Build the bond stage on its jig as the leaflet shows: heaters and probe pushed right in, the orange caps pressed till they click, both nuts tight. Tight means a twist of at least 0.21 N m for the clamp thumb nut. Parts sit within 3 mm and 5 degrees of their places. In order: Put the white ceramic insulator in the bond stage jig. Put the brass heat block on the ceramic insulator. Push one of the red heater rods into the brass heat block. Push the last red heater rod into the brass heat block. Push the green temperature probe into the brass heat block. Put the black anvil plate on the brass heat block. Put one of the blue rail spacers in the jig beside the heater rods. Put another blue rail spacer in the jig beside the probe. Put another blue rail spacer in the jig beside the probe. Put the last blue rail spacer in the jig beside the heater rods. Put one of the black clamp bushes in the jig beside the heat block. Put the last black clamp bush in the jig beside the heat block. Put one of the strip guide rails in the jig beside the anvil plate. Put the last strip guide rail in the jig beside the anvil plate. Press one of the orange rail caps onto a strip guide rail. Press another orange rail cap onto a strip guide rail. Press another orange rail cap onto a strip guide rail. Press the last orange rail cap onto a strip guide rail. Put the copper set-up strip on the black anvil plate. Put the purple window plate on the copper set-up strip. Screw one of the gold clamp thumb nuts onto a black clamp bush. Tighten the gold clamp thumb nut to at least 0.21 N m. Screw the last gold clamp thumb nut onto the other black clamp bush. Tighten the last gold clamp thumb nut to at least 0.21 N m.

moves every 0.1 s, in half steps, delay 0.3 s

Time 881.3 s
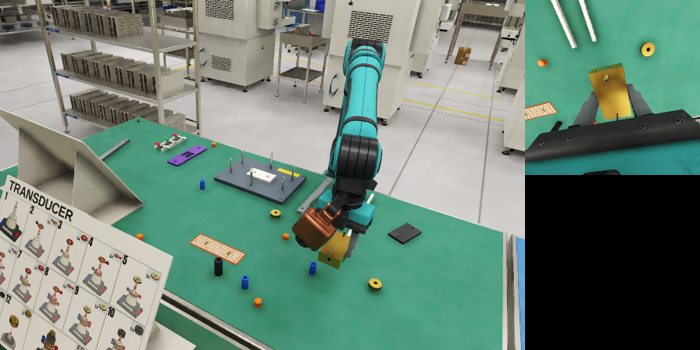C530 R549638417500600500584500446050

R439492673500496500500
R439492673500482500500
R438494675502458501500
R439494673502430501500
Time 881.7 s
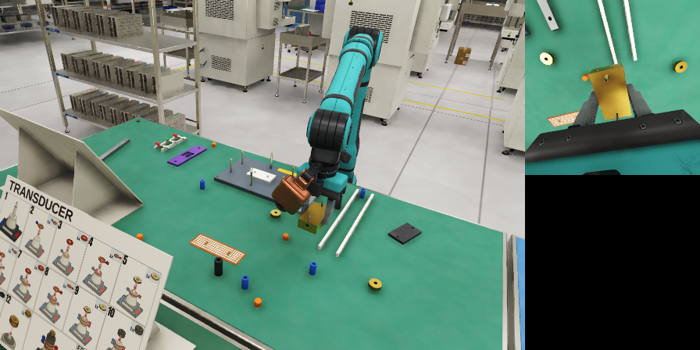C530 R540637443500600500584499446050

R439494668502408501500
R442494661502396501500
R446494654502390501500
R449498649502386501500
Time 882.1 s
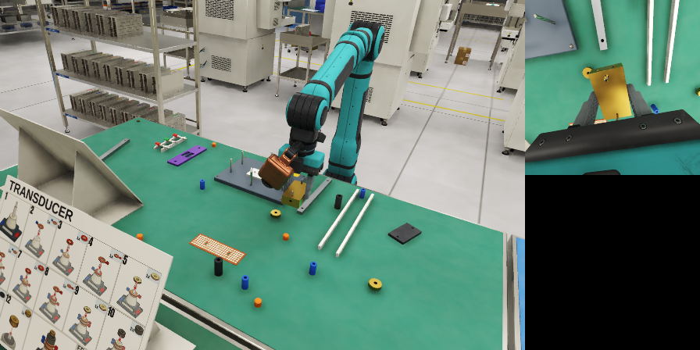C530 R530637468500600500594499466050

R448502646500384500500
R447510648500384500500
R445520651500386500500
R448538646502394501500
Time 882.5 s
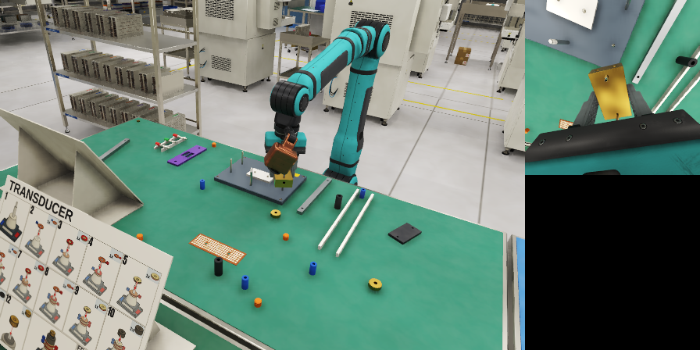C530 R522637491500600500598500522050

R454556633502410501500
R464564603502432501500
R477560569502458501500
R488546537
